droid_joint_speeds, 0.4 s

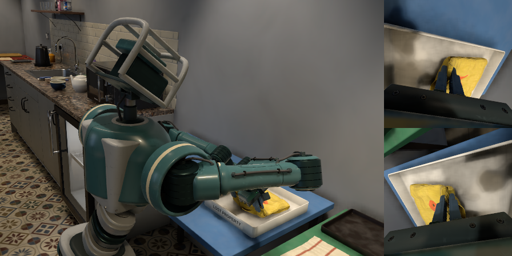R joints 95 32 -115 109 57 -64 -1, 503 -111 851, 47 1 -88, -88 0 -47, 7. L joints 74 18 -89 99 -133 85 172, 503 17 850, 47 1 -88, 88 0 47, 7. Torso joints 356. Base. Camera -396 -815 1507, 59 74 -31, 79 -61 5

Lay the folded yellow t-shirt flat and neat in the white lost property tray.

[-0.04, 0.00, -0.02, 0.01, -0.06, 0.01, 0.04, 0.95, -0.08, 0.00, 0.01, 0.01, -0.08, 0.00, 0.01, 0.95, 0.003, 0.000, 0.000, 0.000]
